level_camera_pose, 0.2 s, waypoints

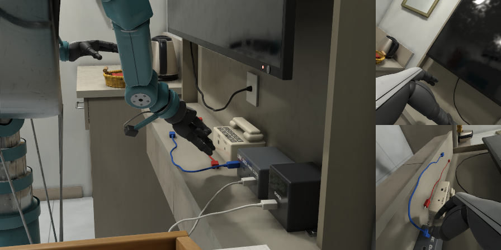R 48 336 1097, 67 72 -16, 22 1 98, 11, tips 15 28 124, 16 65 125, 6 44 74. L -242 178 1595, 85 18 -49, -51 11 -85, 96, tips 15 12 123, 21 -106 124, 4 -106 125. Base. Camera 405, 0 25 97, 100 0 0
R512584524567572484522501598011t500500500i500500500m500500500 L439544649585518451449511415096t500500500i500500500m500500500 B500500500

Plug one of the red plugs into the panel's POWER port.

R509584526564572472538501592012t501500500m499500499
